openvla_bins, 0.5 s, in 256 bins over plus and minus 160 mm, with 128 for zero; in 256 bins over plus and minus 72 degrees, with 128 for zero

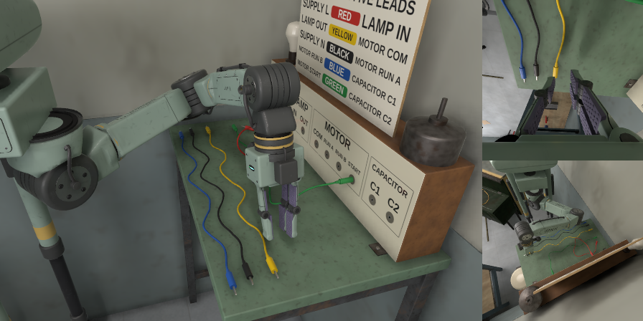R 65 116 629, 8 94 34, 91 -20 35, 27. Base. Camera 504, 1 -85 -52

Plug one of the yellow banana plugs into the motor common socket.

121 146 131 128 137 134 57 128 128 128
